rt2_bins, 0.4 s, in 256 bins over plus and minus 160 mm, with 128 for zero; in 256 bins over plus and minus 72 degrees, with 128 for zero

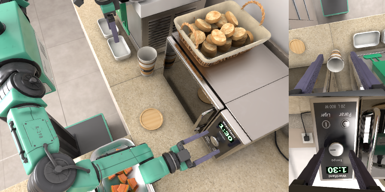R 556 -514 139, 100 0 -1, 0 99 12, 60. L 400 -22 289, 6 0 -100, 7 100 0, 67. Camera 275 -586 791, 20 45 -87, 91 -42 -1

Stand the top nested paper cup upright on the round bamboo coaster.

0 91 129 142 128 148 128 63 147 118 98 128 110 107 74
